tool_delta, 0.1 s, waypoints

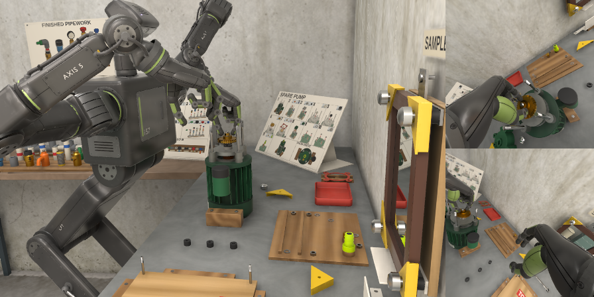R -62 142 826, 10 97 23, 96 -16 23, 43, tips 15 18 124, 24 75 125, 6 76 126, -10 40 66, -22 40 60. L 1 238 1111, 0 100 0, -99 0 11, 9, tips 16 -30 125, 15 -64 125, 7 -44 74, -10 -40 66, -22 -40 59. Base. Camera 487, -1 25 97, 100 5 0

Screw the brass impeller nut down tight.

R500501501500499501499t500500500i500500500r500500500l500500500 L500500500499499465499t499497500i501501500m500500499r500500500l500500500 B500500500
